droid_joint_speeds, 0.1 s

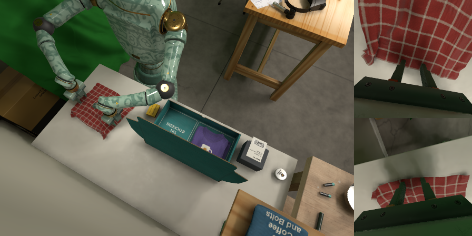R joints 91 29 -101 86 108 -88 -4, 532 -149 796, -1 -1 -100, -100 1 1, 39. L joints 78 22 -79 77 102 -105 -9, 555 114 796, -1 0 -100, -99 11 1, 39. Torso joints 266. Base. Camera 792 599 1864, -36 -17 -92, -46 89 2

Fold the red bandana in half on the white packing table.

[-0.04, -0.01, 0.00, -0.02, -0.04, 0.03, -0.01, 0.64, -0.03, 0.00, 0.00, -0.02, -0.04, 0.03, -0.03, 0.65, 0.000, 0.000, 0.000, 0.00]
